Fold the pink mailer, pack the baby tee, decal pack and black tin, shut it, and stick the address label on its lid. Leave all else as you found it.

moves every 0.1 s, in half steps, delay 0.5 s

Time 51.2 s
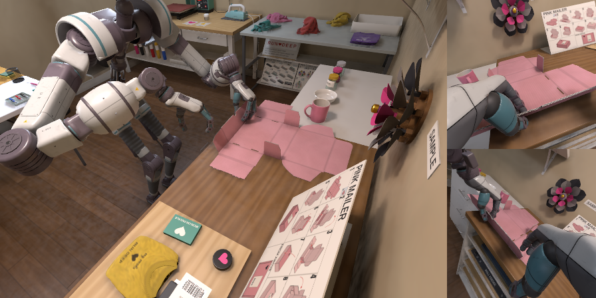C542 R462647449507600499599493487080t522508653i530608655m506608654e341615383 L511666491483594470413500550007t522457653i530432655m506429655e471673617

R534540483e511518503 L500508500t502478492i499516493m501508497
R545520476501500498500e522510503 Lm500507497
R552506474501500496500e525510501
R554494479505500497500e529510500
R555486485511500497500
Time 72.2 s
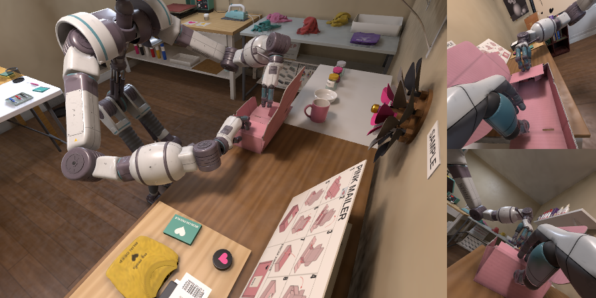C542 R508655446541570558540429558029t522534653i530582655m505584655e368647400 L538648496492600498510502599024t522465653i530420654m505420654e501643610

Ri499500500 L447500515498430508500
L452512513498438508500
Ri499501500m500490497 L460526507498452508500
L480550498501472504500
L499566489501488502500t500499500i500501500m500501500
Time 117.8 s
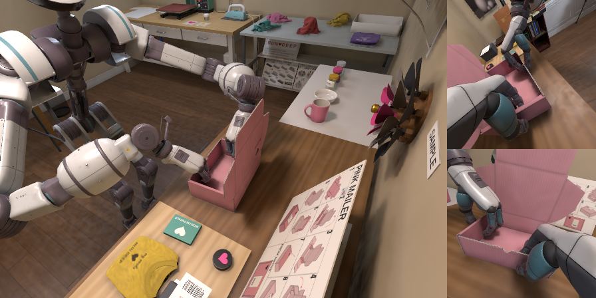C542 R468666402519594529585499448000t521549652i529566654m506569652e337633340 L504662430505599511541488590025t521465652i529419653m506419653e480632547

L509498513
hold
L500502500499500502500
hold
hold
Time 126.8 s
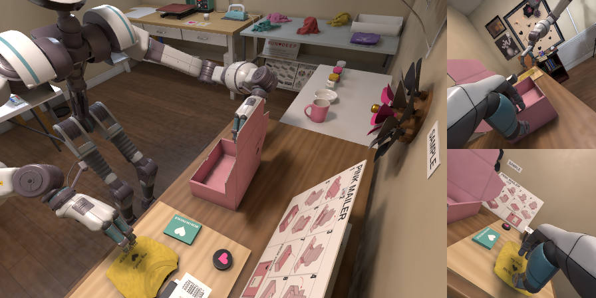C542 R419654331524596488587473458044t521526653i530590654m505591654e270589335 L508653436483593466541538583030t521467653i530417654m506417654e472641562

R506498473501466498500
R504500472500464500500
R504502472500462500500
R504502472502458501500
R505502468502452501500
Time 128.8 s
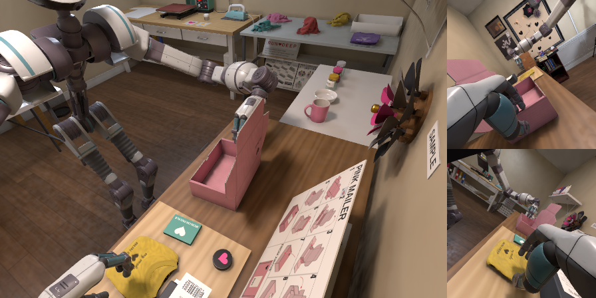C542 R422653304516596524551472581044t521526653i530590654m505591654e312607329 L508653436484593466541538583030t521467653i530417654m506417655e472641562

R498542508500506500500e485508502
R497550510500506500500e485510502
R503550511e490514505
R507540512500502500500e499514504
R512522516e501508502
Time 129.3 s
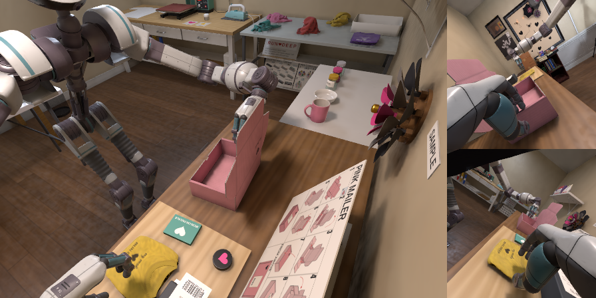C542 R422654304515596523551472581044t521526653i530590654m505591654e313607329 L508653436484593466541538583030t521467653i530417654m506417655e472641562

R515510521e499504502 Lm500499500
R516498524502500499500
R515488521505500497500
R512476514508500494500
R509468511511500491500 Li500500501
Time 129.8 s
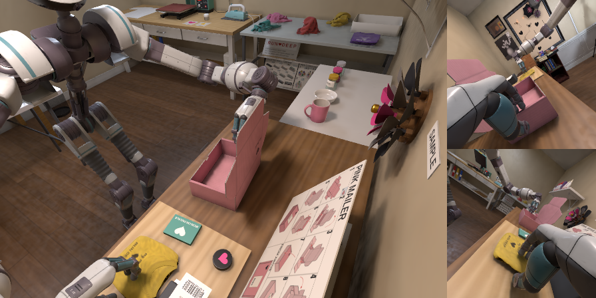C542 R422665307516596523554472579044t521526653i530590654m505591654e311610330 L508653436484593466541538583030t521467653i530417654m506417655e472641562

R507466511514500489500
R509468511516500490500
R511470514518500489500 Lm500500501
R512474516518500489500
R513476519518500489500
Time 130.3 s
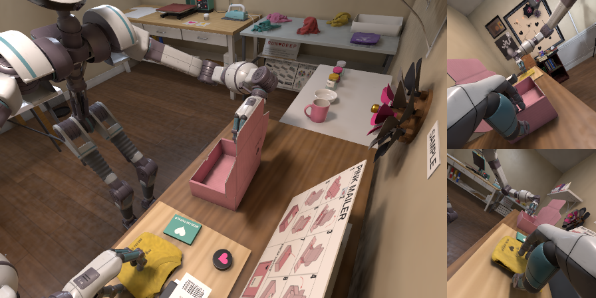C542 R426663312518595526554468578045t521525653i530590654m505591654e311611330 L508653436483593466541538583030t521467653i530417654m506416654e472641562

R515478519518500489500
R516482522516500488500e503510503
R518486524514500489500t500500501e504508501
R519492527511500491500t500500501e501510502 Li500500499
R520500529508500494500
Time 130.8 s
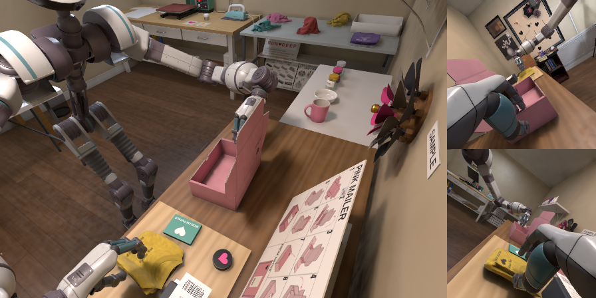C542 R428655316526589538551454573045t521525653i530590654m505591654e311613330 L508653436483593466541538583030t521467653i530417655m506416655e472641562

R518510524502500499500
R512518516497500503500t500501500
R503524503487500509500t500505499i500496500m500496500 Lm500501500
R496524493479500515500t500506499i500495500
R491524487474500517500t500505500m500495500 Li500500501
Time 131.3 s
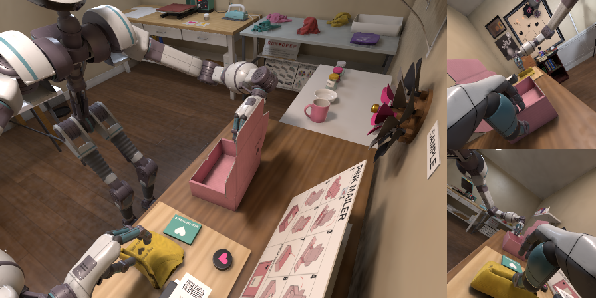C542 R433650322534581549546441566044t522526653i530590654m505591654e312615331 L508653436483593466541538583030t521467653i530417655m506417655e472641562

R490522484473500519500t500503500i500495500m500495500
R491520487476500518500t500503500i500495500
R495512490479500513500t500504500i500495500m500495500
R498508493484500510500i500495500m500495500e497480495
R499504496489500507500t500503500i500495500
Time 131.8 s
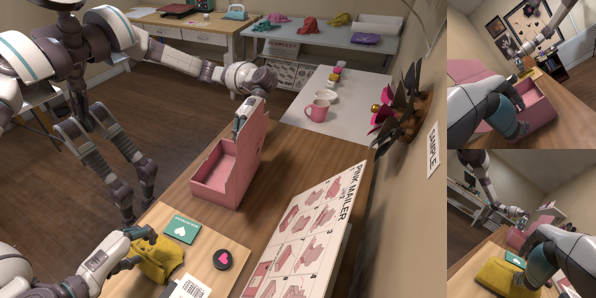C542 R434655324528587541549450571036t522530653i530586655m505588654e312615331 L508653436484593466541538583030t521467653i530417654m506417654e472641562

R501504498492500506500t499503500i500495500m500495500
R500504500492500506500t499504500i500495500m500495500 Li500500499
R498504499492500506500t500499500i500499500
R501504498492500506500t500501500i500499500m501500500 Lm499500500
R501504498494500505500t501506498i500496498m500500499
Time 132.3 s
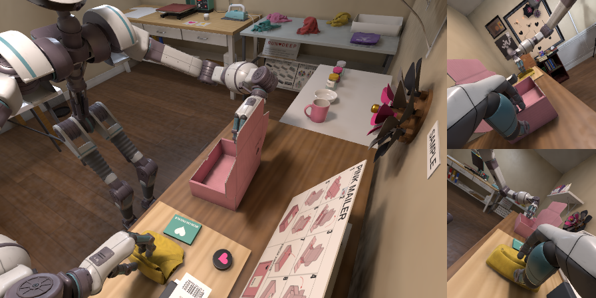C542 R432659321517595525554470579024t522535653i530579655m505580654e312611330 L508653436483593466541538583030t521467653i530417655m506417654e472641562

Rt501512497i500493498m500498499
R499486502t501514496i500491497m500496498 Li500500501
R501464502
R501450502 Lm501500500
R502450501
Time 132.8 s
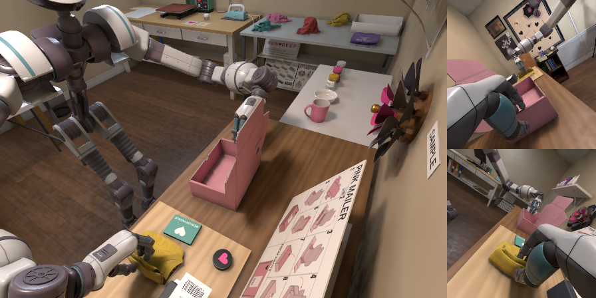C542 R432660320513597519555478580019t521536653i530576655m506576654e312608329 L508653436483593466541538583030t521467653i530417654m506417654e472641562

R502466501
hold
hold
hold
R500476500502500499500 Li500500499m500501501
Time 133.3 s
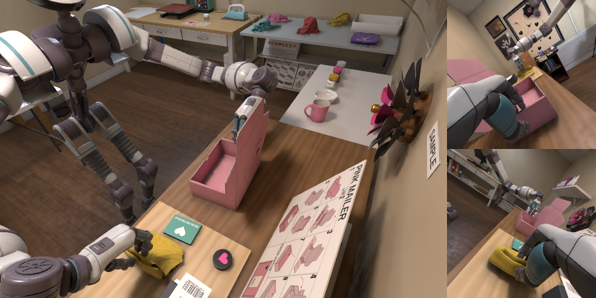C542 R432653321512598517555479581014t521539653i530574654m506575653e312607329 L508653436483593466541538583030t521467653i530417655m505416654e472641562

R500448500505500497500e497482497
R500414500508500494500e497472495
R500396500511500493500e497470495
R502388501511502491500
R507398504511506491500 Li500500501
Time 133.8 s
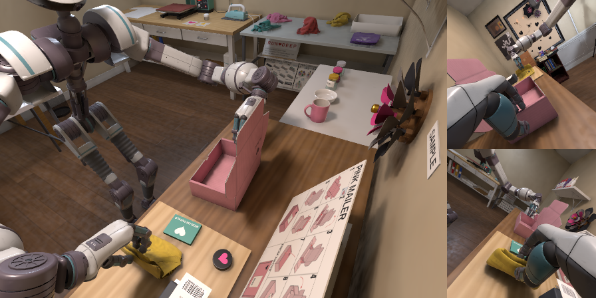C542 R432649321512598518555479581014t521539653i530574654m506575653e312605328 L508653436483593466541538583030t521467653i530417655m506416654e472641562

R521424513509518490500
R537454524507530492500
R547478531505540491500
R552488535505546491500e451492504
R554494535503550490500e455490503
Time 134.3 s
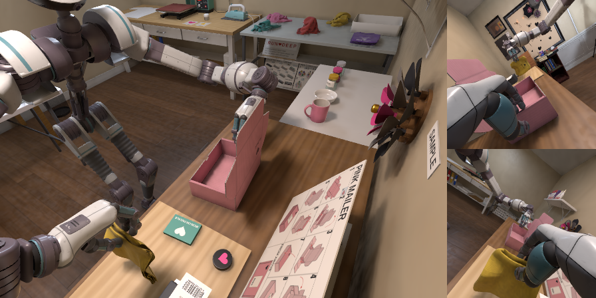C542 R432625321518595525555469578014t521539653i530574654m506575653e312600327 L508653436483593466541538583030t521467653i530417654m506417655e472641562

R554492535503550489500e461488503
R556492536502548488500e468488503
R554492535502548488500 Li500500499m500501500
R551494538502544488500
R549496540501540490500
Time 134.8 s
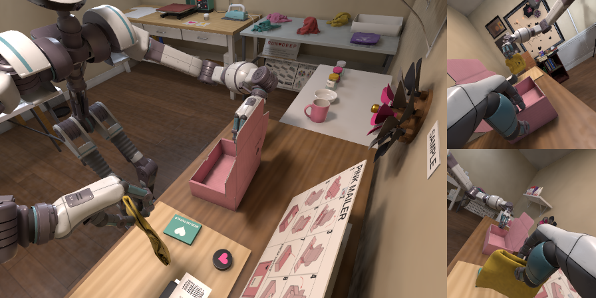C542 R442616327530593522571463560014t521539653i530574654m506575653e305597327 L508653436483593466541538583030t521467653i530417655m506417655e472641562

R548496550500536492500
R549498567500530492500 Li500500501
R550502584500528492500
R552504597500526494500 Lm500500499
R557504603500526494500
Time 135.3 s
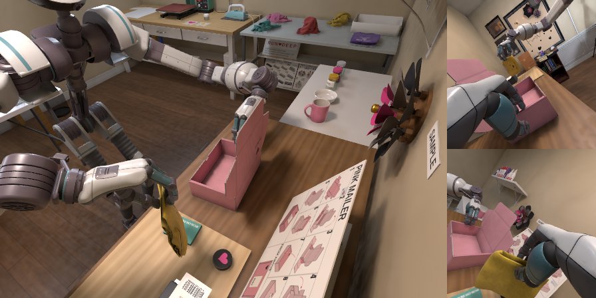C542 R457614336544589507587455523014t521539653i530574654m506575653e300594327 L508653436483593466541538583030t521467653i530417654m506417655e472641562

R558502605500528494500e600558509
R558506607500528494500e612558515 Lm500501500
R558502607500528494500e623556522
R558504607500526494500e634558534
R558502607500526494500e641554545 Li500500499m500501501
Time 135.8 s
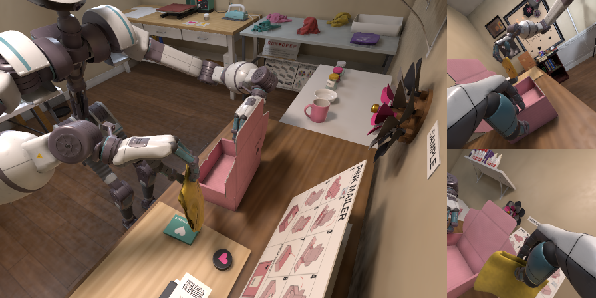C542 R468613353549587497587451501014t521539653i530574654m506575653e310597327 L508653436484593466541538583030t521467653i530417655m506417654e472641562

R556508607499526496500e643550553
R555510600499526496500e640544563
R550522584498522493500e613540561
R538548553497516491500e563544546
R527572523496508493500e518548530 Li500500501
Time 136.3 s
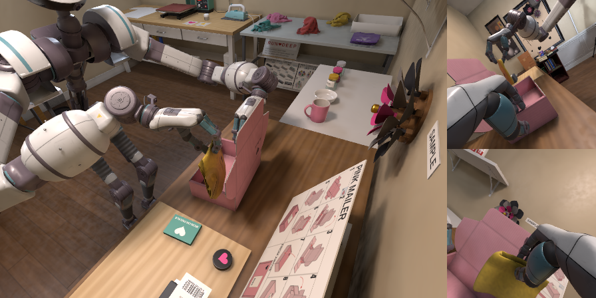C542 R484614381551585485582447479014t521539653i530574654m506575653e338611332 L508653436483593466541537583030t521467653i530417655m506417654e472641562

R521584500496504493500e492548519
R521578492 Lm500502500
R526566489500500500500
R521548492503498505500
R504538499505500512500
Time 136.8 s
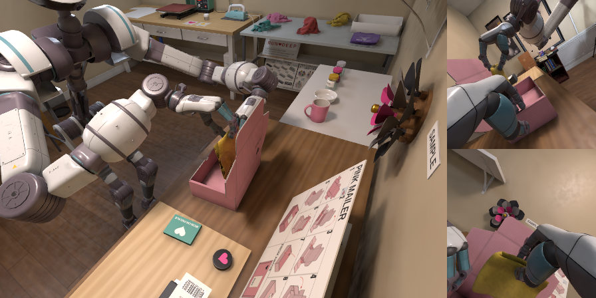C542 R496620401553581475574442465014t521539653i530574654m506575653e367623345 L508653436483593466541538583030t521467653i530417654m506416655e472641562

R485534508507500517500e501496498
R471530514511500520500e499492496 Li500500499
R466534515511500524500
R468536515513500527500
R473540515514500529500
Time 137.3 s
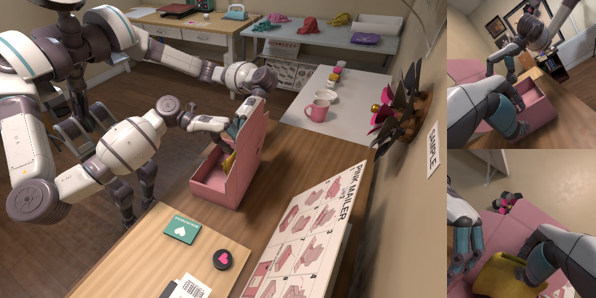C542 R501636399553581475573441465014t521539653i530574654m506575653e366632349 L508653436483593466541538583030t521467653i530417655m506417655e472641562

R480544511515500532500 Li500500501m500501500
R486550506517500534500t502512497m500497499e515494505 Lm500500499
R493552502515500532500e517494505 Lm500500499
R498550499514500529500e517498507 Lm500500501
R502540501510500522500e514502508 Lm500500501
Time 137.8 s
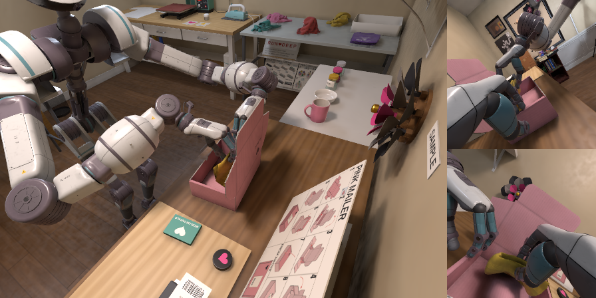C542 R493646403535592483583461460014t521539653i530574654m506575653e366631349 L508653436484593466541538583030t521467653i530417654m506417655e472641562

R504526499507500512500
hold
R502504499501500502500 Li500501499
hold
hold
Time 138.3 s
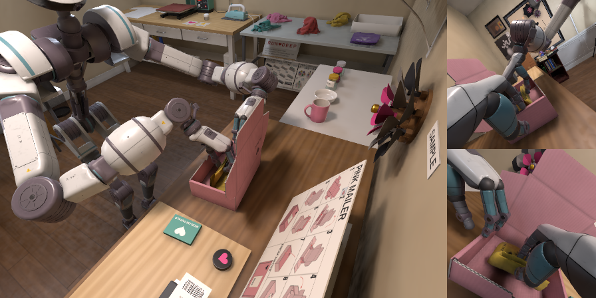C542 R489659404509600496590490457014t522539653i530574654m506575653e369631350 L508653436483593466541538583030t521467653i530417655m506417654e472641562

R501502498501500502500t501508498i499495499m500498500
R502502499504500507500t500501500i500499500m500499500
R504502499506500514500t500499500i500501500m500501500
R504502501507498517500
R504504501509498519500t500500499i500501500m500502500
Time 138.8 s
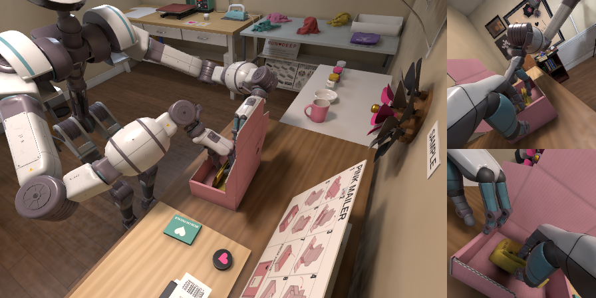C542 R489661405505600498590495457014t522539653i530574654m506575653e370631351 L508653436484593466541538583030t521467653i530417654m506417654e472641562

R504504501509500519500t500499500i500501500m500502500 Li500500501
R506502502511500520500t500496500i500504500m500504500
R504502501509500519500t500498500m500502500
R504504501509500517500t500496500i500506500m500505500
R502508499507500517500t500499500i500503500m500502500 Li500499500m501501500
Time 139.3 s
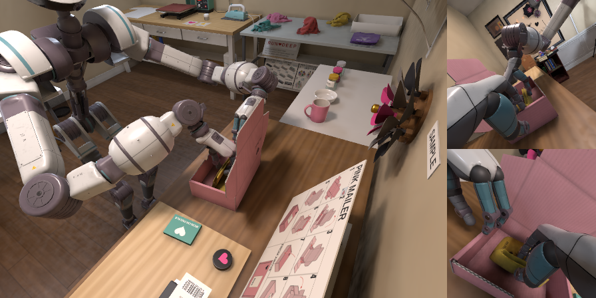C542 R489662405495600502590506457017t522537653i530575654m506576653e373630352 L508653436483593466541538583030t521467653i530417654m506417654e472641562

R502508499506500514500t500496500i500506500m500506500
R502508501507500512500t500493500i500508500m500508501
R502504501507500512500t500490500i500511500m500511501e513490504
R501500498506500514500t500488501i500513501m500511501
R502500499506500516500t500490500i500516501m500511500
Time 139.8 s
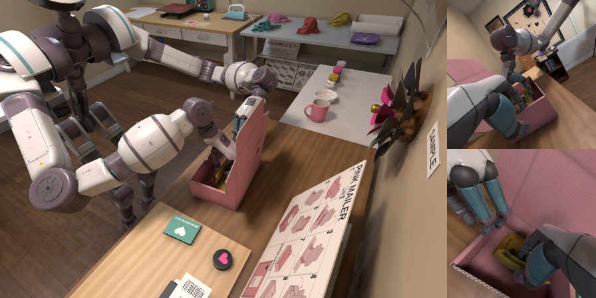C542 R490663405478597511588524458026t521534653i530580654m506581653e379628355 L508653436483593466541538583030t521467653i530417655m506417654e472641562

R505502497507500517500i499515501m500510500
R505502497507500517500t500497500i499515501m500508501 Lm499501501
R505502497506500514500i500514500m500507501 Li500500499
R503500497505500510500i500514500
R501496498t500501500m501504501
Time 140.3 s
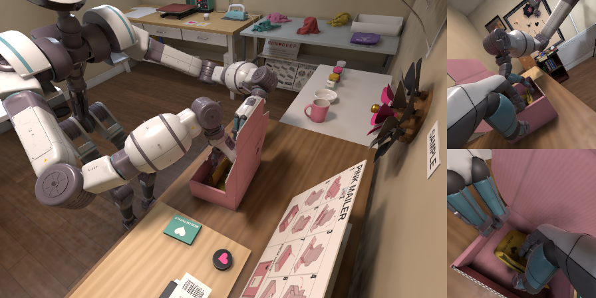C542 R489663406467593516584537460048t521522653i530589654m506592654e384626357 L508653436484593466541538583030t521467653i530417655m506417654e472641562

R493478502496502493500i500510501
R486460504489502480500m500499500 Li500500501m500500499
R480446504486498471500i500497501m500496500
R474444503485496466500i500491500
R474448496483494466500i500491500e449488460
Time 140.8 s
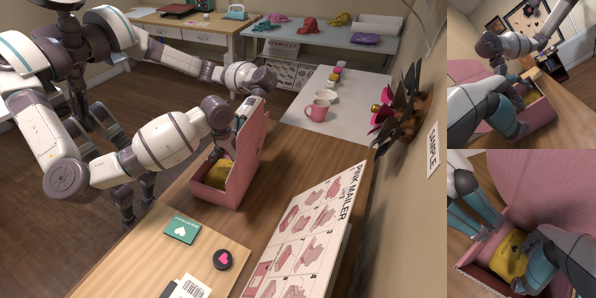C542 R489661406457588521580548463061t521517653i529598654m506600654e388624360 L508653436484593466541538583030t521467653i530417654m506417655e472641562

R474456488485490466500t500495500i500499499m500504499
R475460478486486469500t500491500i500506500m500508500 Lm500500501
R472466467490480472500t500489500i500510500m500510500
R469476445493468481500t500491500i500508500m500508500 Lm500501501
R466488425498456491500 Li500501499
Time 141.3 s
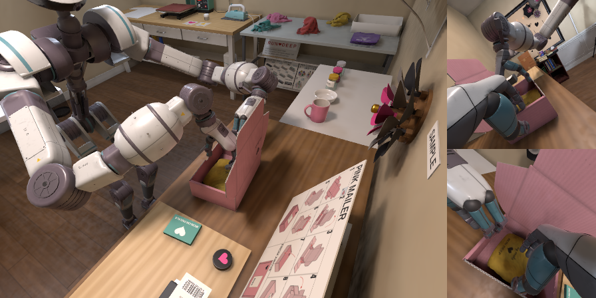C542 R486650406477597511588526460061t521518653i530602655m506599655e382623354 L508653436483593466541538583030t521467653i530417655m506417654e472641562

R464494410501448498500e398474451
R464496406502444501500
R464494404502444501500
R464496404502444501500
R465496402502444501500 Li500499501
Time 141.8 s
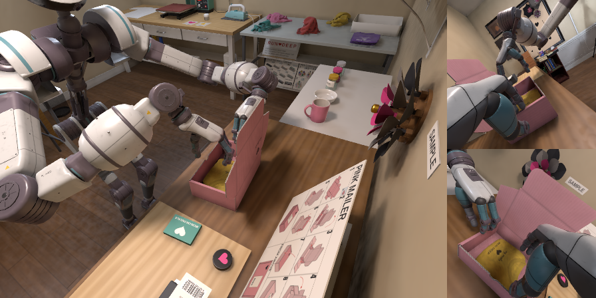C542 R480641397499600499597500477082t521507653i530609655m506609655e365621343 L508653436483593466541538583030t521467653i530416655m506416655e472641562

R464498404502442501500
R465500408502442501500
R468508417502444501500 Lm501500500
R471522435501446502500
R474538455501446502500
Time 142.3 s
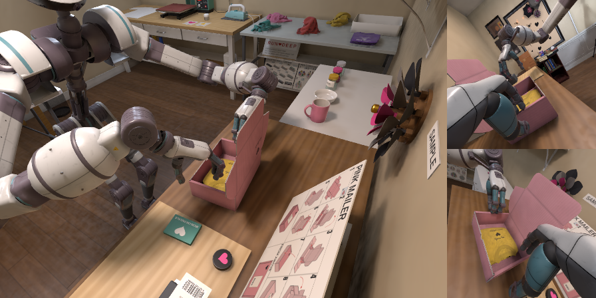C542 R470640373500600499597500526084t521506653i530610655m506611654e343615333 L508653436484593466541538583029t521467653i530417654m506417655e472641562

R476548468501446502500e519508506 Li500501500
R478548470499450502500
R482540478499458502500 Li500501499
R488530486499470502500 Lm499500500
R494518492499484504500
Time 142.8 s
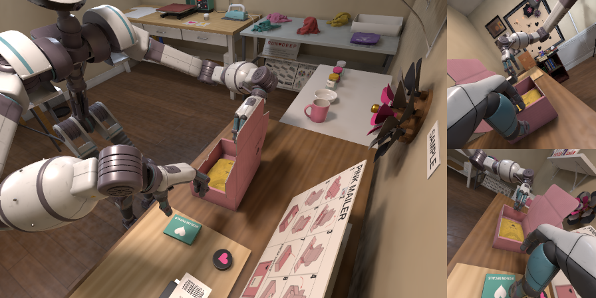C542 R461642353501600500572499569084t521506653i530610655m506611654e336613332 L508653436484593466541538583030t521467653i530417655m506417655e472641562

hold
R500502500501498502500
hold
R502502501500500500500
R502502501
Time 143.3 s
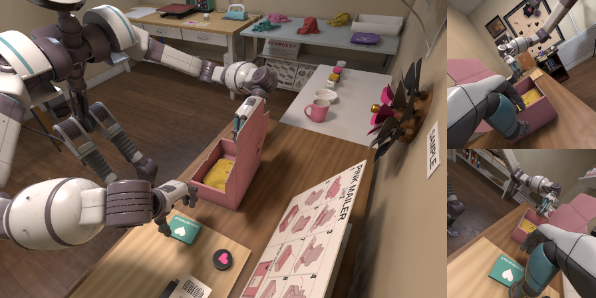C542 R457652347501600500543499590084t521506653i530610655m506611654e340615333 L508653436484593466541538583030t521467653i530417654m506417654e472641562

R501514502 Li500500501
R501528504
R500546508
R500554508 Lm500501500
R500554506
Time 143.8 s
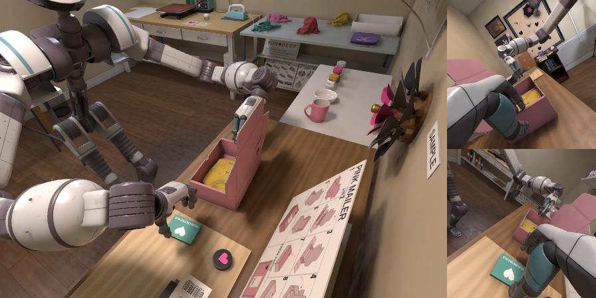C542 R456652347500600500542500591084t521506653i530610655m506611654e341616334 L508653436483593466541538583030t521467653i530417654m506417654e472641562

R501546502t500502500i500498500m500498500
R500532500t500506500i500495500m500495500e498506501 Lm501501501
R500522500t500509500i500492500m500492500 Li500499500
R500510500t500511500i500490500m500490500
Rt500511500i500489500m500489500
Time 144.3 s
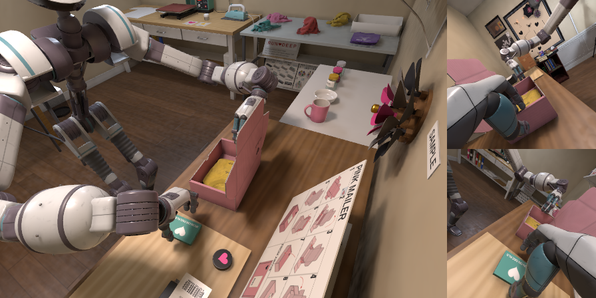C542 R456660349500600500542500591084t521506653i530610655m506611654e341619335 L508653436483593466541538583030t521467653i530417655m506417654e472641562

Rt500498500i500494500m500489500
Rt501503500i500498500m500500499
Rt501514499i500494499m500499499 Lm500501500
R501500498t502526498i500490499m500498499
R500494500t501525497i500487498m500494499 Lm499501500
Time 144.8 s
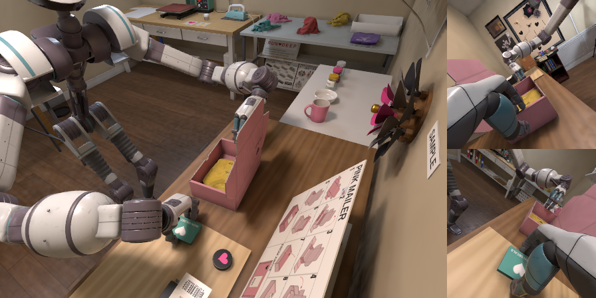C542 R456668349500600500542500591067t521514653i529601655m506601655e340622335 L508653436483593466541538583030t521467653i530417655m506417655e472641562

R502482501t501525496i500484498m500491498 Li500500499
R502458501i500482498m500490498
R500436500
R500436500i500483498
R501450498 Li500500501
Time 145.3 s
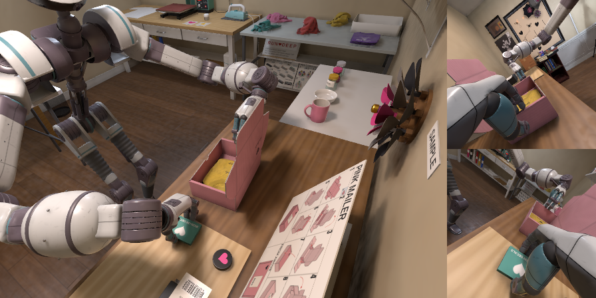C542 R456668349500600500542500591063t521516654i530600655m506600654e340621335 L508653436484593466541538583030t521467653i530417655m506417655e472641562

R500474500 Lm500500499
hold
R502500501
hold
R502496501 Lm501501501
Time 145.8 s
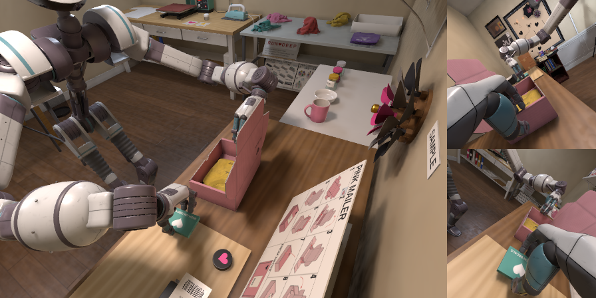C542 R456655349500600500542500591062t521516653i530599655m506599654e340618334 L508653436484593466541538583030t521467653i530417654m505417655e472641562

R508478509
R516456522500502500500e516480496
R535438538500506500500e530474498 Li500501500
R549436552500510500500 Li500501499
R560458572500510500500
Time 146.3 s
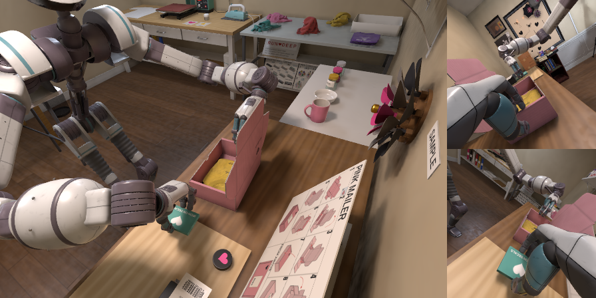C542 R456653349500600500542500591062t521516653i530599655m506599654e341617334 L508653436483593466541538583030t521467653i530416655m505417654e472641562

R563488588500508500500
R564508594
R565510595e563508525
R565512597501502498500t503525497e563506527 Li500500501m499500500
R564514594501504498500
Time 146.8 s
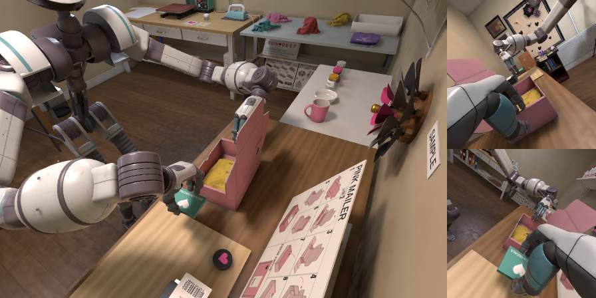C542 R464641358500600500546500589062t521516653i530599655m506599654e347613334 L508653436484593466541538583030t521467653i530417654m506417654e472641562

R555528581
R546544562
R533564535500502500500
R522574517
R511568505
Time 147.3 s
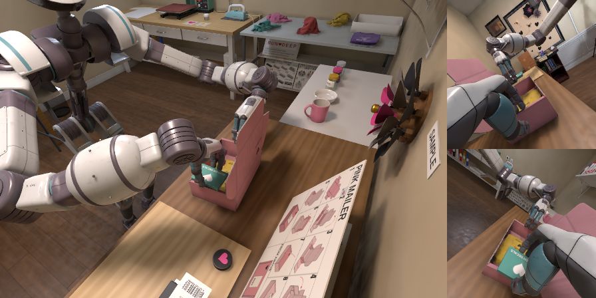C542 R480642382500600500549500587063t521516653i530599655m506599654e363614340 L508653436483593466541538583030t521467653i530417655m506417654e472641562

R505556504t501519498i500488499m500494499e494520507 Li500499500
R502540501t500506500i500496500m500498500 Lm500501501
R501530498t500499500i500501500m500501500
R501518498t500491500i500507500m500505500 Li500500499
R501514498t500489500i500508500m500506500 Li500500499m501501500
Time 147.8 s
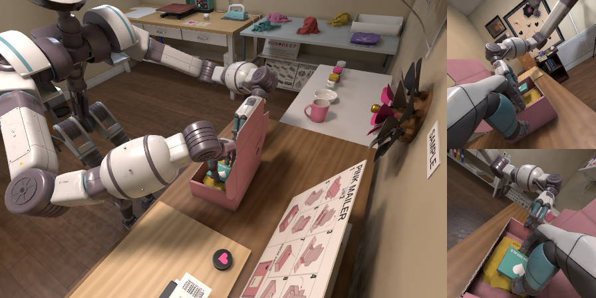C542 R490656394499600500551501586062t522516653i530599655m506599654e373621348 L508653436483593466541538583030t521467653i530417655m505416654e472641562

Rt500493500i500505500m500505500
R501502498t500494500i500505500m500505500 Li500500501
R498488499t500495500i500505500m500504500 Li500500501
R496468501
R489436501t500499500
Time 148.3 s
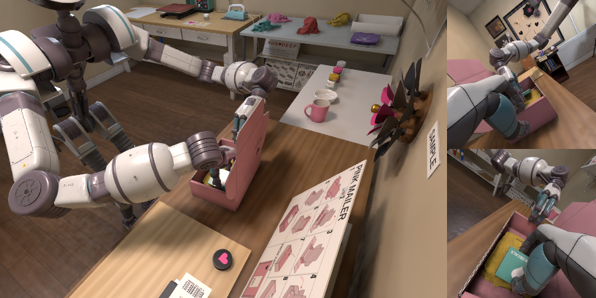C542 R490663394500600499551501586060t522518653i530598655m506599654e373624349 L508653436484593466541538583030t521467653i530417655m505417655e472641562

R484414499t500503500i500498500m500498500
R475412484500510500500t500505500m500499500e479462473
R467430463502522501500t500502500i500499500e457468464
R456458437502538501500t500503500i500498500m500499500e425478457 Lm499501500
R448478417502550501500t499500500i500499500 Li500501499
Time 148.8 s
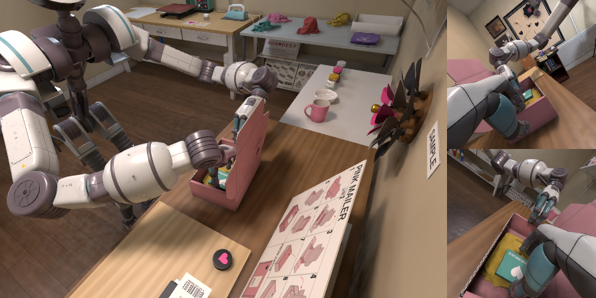C542 R490661394500600500551500586077t522508653i530606655m506606654e372624348 L508653436484593466541538583030t521467653i530417655m506417655e472641562

R444488408500556500500
R442490407500556500500t500499500
R444490408500556500500
R449490407500556500500
R461492409500556500500e423478479 Li500500501
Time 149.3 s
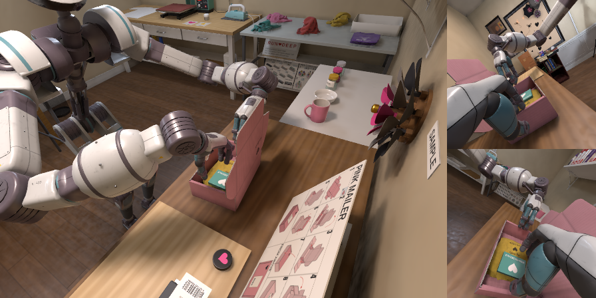C542 R481643385500600500567500575072t522512653i530604655m506605654e364616341 L508653436483593466541538583030t521467653i530417655m506417655e472641562

R481494409500556500500 Lm501500500
R521498408500556500500
R555504408500556500500
R573512411498554499500 Li500499500
R573520416498550499500
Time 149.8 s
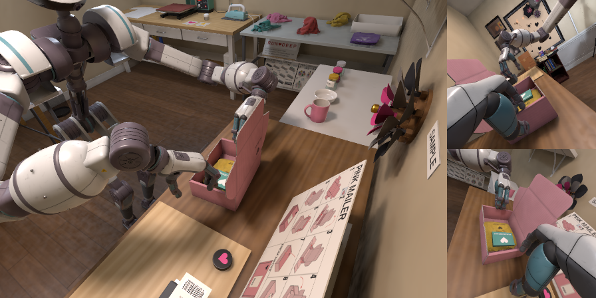C542 R467640362500600500594500533072t521512653i530604655m506604654e338613332 L508653436483593466541538583029t521467653i530417654m505417655e472641562

R563538429498540499500e552508514
R550554444498530499500
R534556462496520499500 Lm499501500
R522546475496512499500
R514524489496506499500
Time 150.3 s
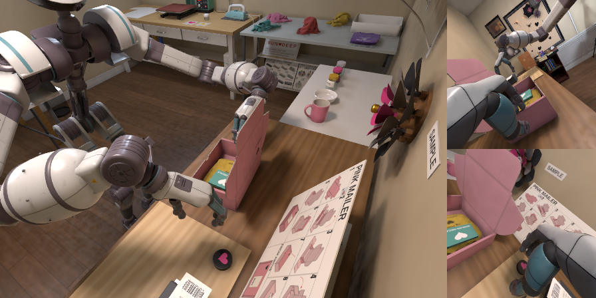C542 R476640338500600501599500484072t522512653i530604655m506604654e338611331 L508653436483593466541538583030t521467653i530417655m506416654e472641562

hold
R502502501 Li500500499m500501500
hold
R501504498
R503516497
